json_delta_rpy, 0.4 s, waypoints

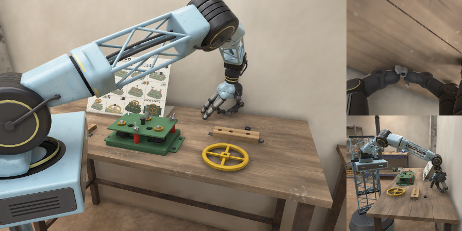R 800 504 13, 2 21 -98, -99 11 0, 10, tips 0 -20 158, 30 115 165, 0 14 160, -30 107 170. Base. Camera 244 -537 510, 24 88 -40, 96 -27 -1

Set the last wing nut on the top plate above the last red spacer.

{"arm": {"position": {"x": -12.8, "y": -1.0, "z": 16.7}, "rotation": {"roll": 0.1, "pitch": -0.4, "yaw": 0.0}, "grip": 0.00, "thumb": {"thumb_x": 0.0, "thumb_y": 9.8, "thumb_z": -5.4}, "index": {"index_x": 0.0, "index_y": -12.2, "index_z": 7.5}, "middle": {"middle_x": 0.0, "middle_y": -14.9, "middle_z": -8.3}, "ring": {"ring_x": 0.0, "ring_y": -4.2, "ring_z": 2.2}}, "base": {"forward": 0.1, "left": 0.0, "turn_left": 0.0}}
